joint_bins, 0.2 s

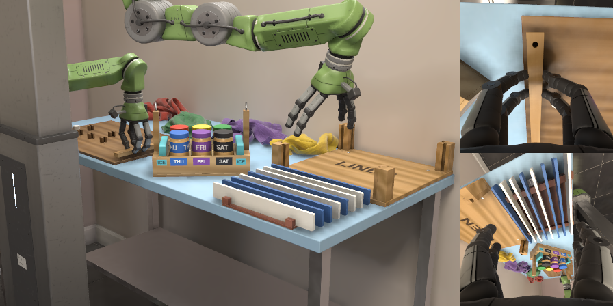R joints 70 16 62 22 130 153 -112, 290 -607 221, 11 33 -94, -95 31 0, 126, tips 18 -74 147, 18 74 147, -18 74 147, -18 -74 147. L joints -28 -26 9 113 140 118 78, 276 94 32, 0 0 -100, 0 100 0, 17, tips 18 14 146, 18 -19 146, -18 -18 146, -18 15 146. Torso joints 843. Base. Camera -818 -1402 532, 69 67 -27, 70 -71 0

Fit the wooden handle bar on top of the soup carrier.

128 128 128 128 128 128 128 255 128 128 128 128 128 128 128 128 128 128 128 128 124 125 141 136 111 157 108 4 128 128 128 128 128 128 128 128 128 128 128 128 128 128 128 128
